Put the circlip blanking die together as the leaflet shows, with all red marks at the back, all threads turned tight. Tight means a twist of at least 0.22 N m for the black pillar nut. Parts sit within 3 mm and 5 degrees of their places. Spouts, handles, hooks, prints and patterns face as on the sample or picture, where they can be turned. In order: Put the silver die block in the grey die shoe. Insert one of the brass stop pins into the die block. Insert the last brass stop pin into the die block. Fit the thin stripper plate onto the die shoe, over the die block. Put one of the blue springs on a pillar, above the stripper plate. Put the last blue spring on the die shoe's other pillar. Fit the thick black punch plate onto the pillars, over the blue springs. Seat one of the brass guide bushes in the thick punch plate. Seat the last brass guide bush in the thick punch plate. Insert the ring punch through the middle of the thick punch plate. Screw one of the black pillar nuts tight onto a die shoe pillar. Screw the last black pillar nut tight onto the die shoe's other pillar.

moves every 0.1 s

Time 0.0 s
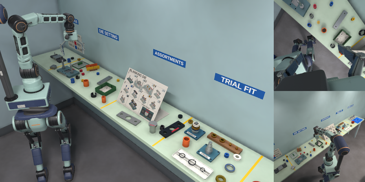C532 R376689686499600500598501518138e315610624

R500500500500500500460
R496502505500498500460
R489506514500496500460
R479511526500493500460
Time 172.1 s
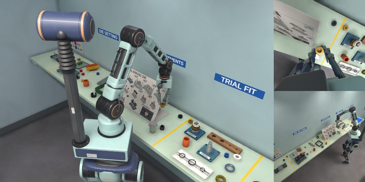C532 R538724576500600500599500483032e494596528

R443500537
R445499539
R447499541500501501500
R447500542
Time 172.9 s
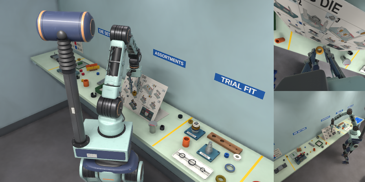C532 R492724612500600499598500482032e479599543

R449500541
R449500542
R449499542501501501500
R449499541
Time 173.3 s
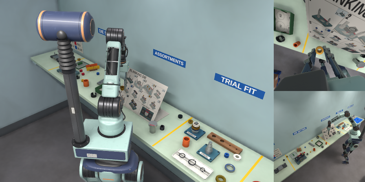C532 R470724630500600499598500481032e471606555

R449500541
R449500541
R448500542
R451500540
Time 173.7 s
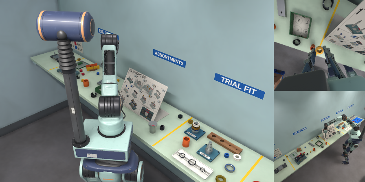C532 R448724648500600499598500481032e461618567

R455500537501501500500
R465499530
R475499521
R486499513
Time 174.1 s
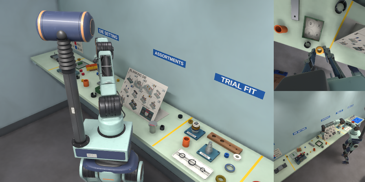C532 R434724659501600499598499481032e452633576

R494499505501500501500
hold
R501499500
hold
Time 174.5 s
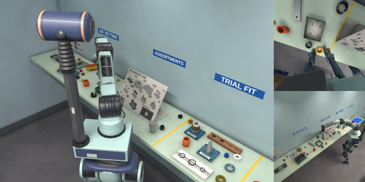C532 R433724660500600500598500481032e452634576

B501501500
B502503500
B504505500
B506508500
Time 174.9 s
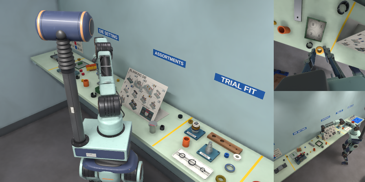C532 R432724661500600500598500481032e451634577

B509511500
B511513500
B513516500
B515519499
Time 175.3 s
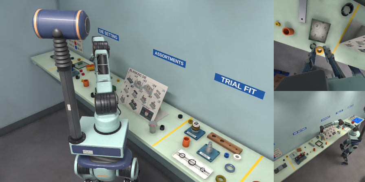C532 R426724667500600500598500481032e446634582

B517521499
B519523500
B520525500
B522528500
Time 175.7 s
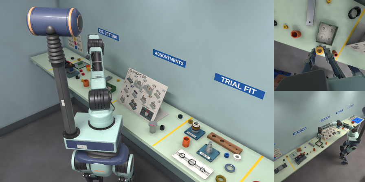C532 R417724677500600500598500480032e437634592

B523529500
B525531499
B527533499
B528535499
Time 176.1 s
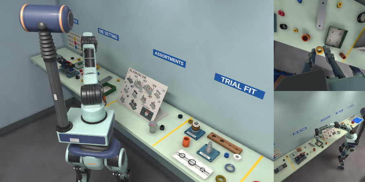C532 R407724687500600500598500480032e425634604

B528535500
B530537500
B531538500
B531539499
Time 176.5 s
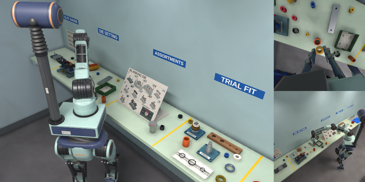C532 R390724704500600500598500480032e410634618

B531539499
B532540499
B533540500
B533540500
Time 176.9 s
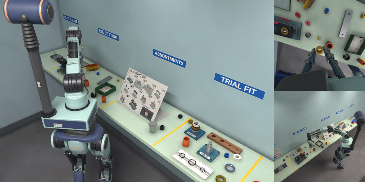C532 R375724720500600500598500480032e395634634

B532540499
B531540499
B531539500
B531539500
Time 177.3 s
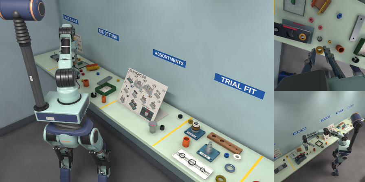C532 R360724735500600500598500480032e379634649

B531538499
B530537499
B529535500
B527534500
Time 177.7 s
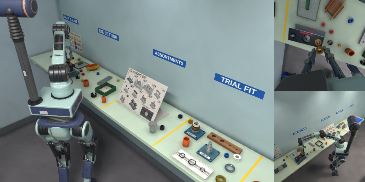C532 R346724750500600500598500480032e365634664

B525532499
B525531499
B523528500
B521526500
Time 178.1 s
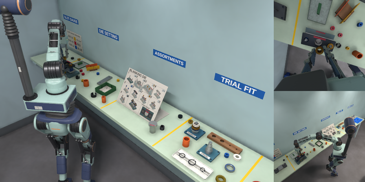C532 R334724762500600500598500480032e353634676

B519524500
B518522499
B516520499
B514518500
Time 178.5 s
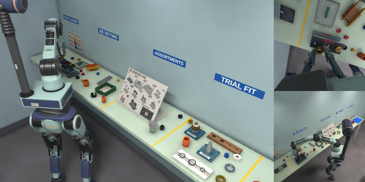C532 R326724770500600500598500479032e344634685

B512515500
B510512500
B508509500
B505507500
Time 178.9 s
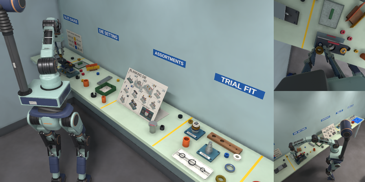C532 R322724775500600500598500479032e339634690

B503504500
hold
hold
hold
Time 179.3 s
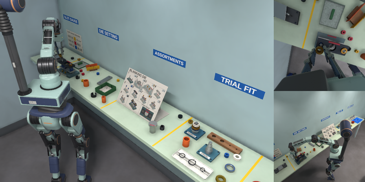C532 R321724775500600500598500479032e338634691

hold
R500500500
R504503500
R507507500
R506509500
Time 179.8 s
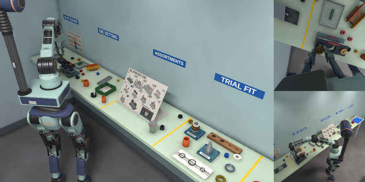C532 R323725775500600500598500479032e339634691

R503508500
hold
R500501500
R500500500
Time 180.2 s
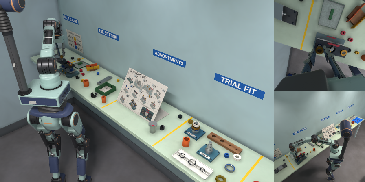C532 R323727775500600500598500479032e340635692

hold
hold
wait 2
R500506500
R500514500
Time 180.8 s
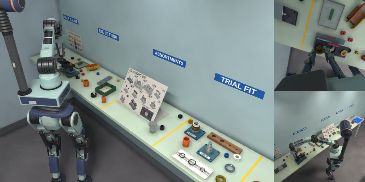C532 R323728775500600500598500479032e339635692

R501517501
R500515501
R500511500
R500509500
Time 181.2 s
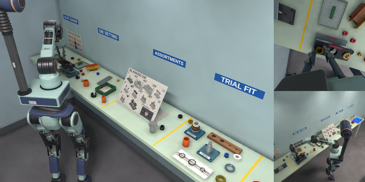C532 R323735775500600500598500479032e339638693

R500504500
hold
hold
R500501500
R500500500
R500499500
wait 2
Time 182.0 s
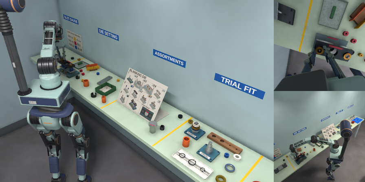C532 R323735775500600500598500479032e339638693

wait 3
R500499499
hold
hold
R500499499500500500510
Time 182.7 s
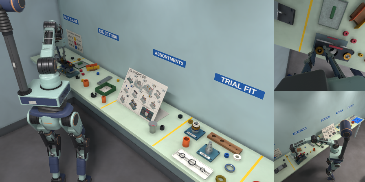C532 R323735775500600500598500479032e339638693

R500499499500500500509
hold
hold
R500498500
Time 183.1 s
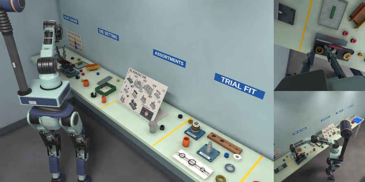C532 R323735775500600500598500479041e339637693

R500493499
R500492499
hold
R500500500
hold
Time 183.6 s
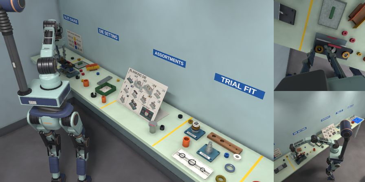C532 R323733775500600500598500479041e339636692

hold
hold
hold
R500501500
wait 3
R500500500500500500474
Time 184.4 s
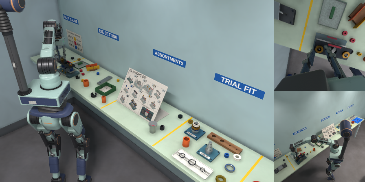C532 R323733775500600500598500479041e339636692

hold
hold
hold
hold
hold
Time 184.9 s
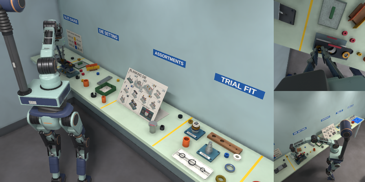C532 R323733775500600500598500479015e339636692

R500503500
R500509500
R500513500
R500515500
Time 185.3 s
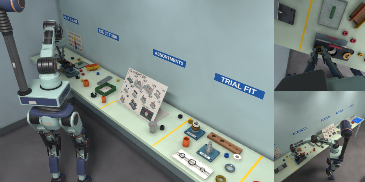C532 R324735775500600501598500479015e339637693

R500519500
R500522501
R500521501
hold
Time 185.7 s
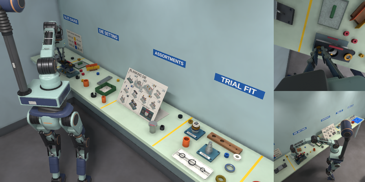C532 R324737775500600501598500479015e339639694

hold
hold
R500509500499500500540
R500498500499500500540
R503484497500500500540
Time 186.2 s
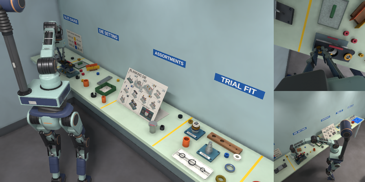C532 R323737775500600500598500479018e339639694

R508471491501500500540
R522476476501500500534
R535490462
R544498453499501500500
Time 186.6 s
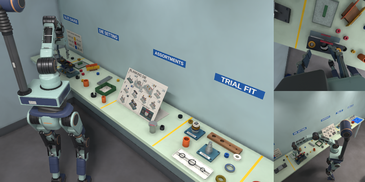C532 R332729765500600501598500479072e344623685

R545499451
R546501449
R546501450499501500500
R546501450
